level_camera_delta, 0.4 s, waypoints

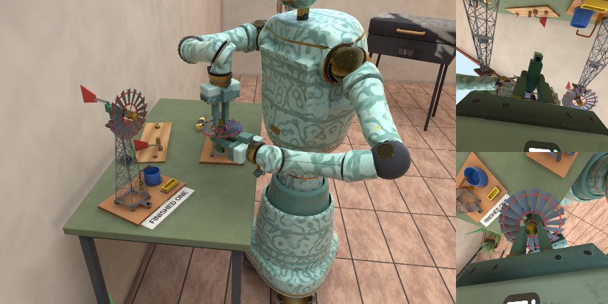R -21 470 977, -1 100 0, 83 0 55, 21. L -17 532 972, -75 3 66, -66 -1 -75, 21. Base. Camera 729, 0 51 86, 100 0 0

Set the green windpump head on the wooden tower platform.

R500500500500499500515 L500499499501500500479
